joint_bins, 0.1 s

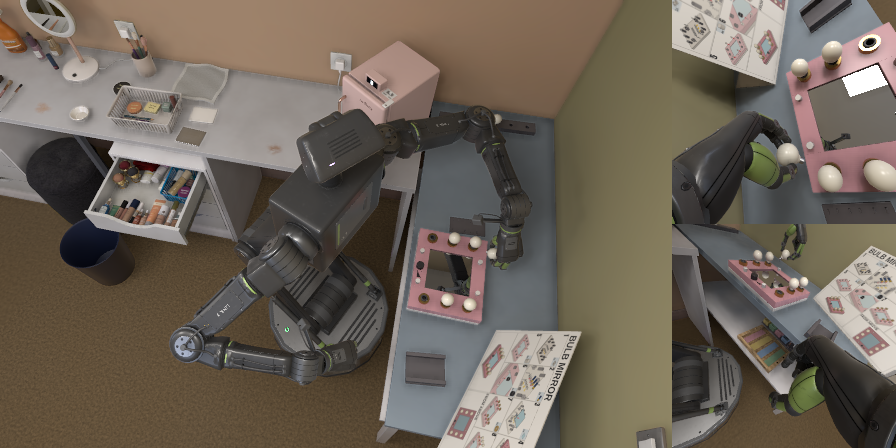R joints -40 57 21 135 86 -62 -24, 237 -244 65, -18 20 -96, 65 76 3, 26, tips 15 18 124, 15 75 126, 6 43 74, -10 40 66, -21 39 59. L joints 75 60 -80 105 80 -71 -3, 453 266 115, -19 27 -94, -66 68 33, 29, tips 15 -25 124, 23 -69 125, 6 -69 125, -10 -43 56, -22 -42 51. Torso joints 389. Base. Camera 437 -542 1441, -29 40 -87, 81 59 0

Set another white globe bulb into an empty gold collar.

128 128 129 128 128 128 128 70 128 128 128 128 128 128 128 128 128 128 128 128 128 128 128 127 127 128 138 129 137 121 38 128 128 128 128 128 128 128 128 128 128 128 128 128 128 128 127 128 128 128
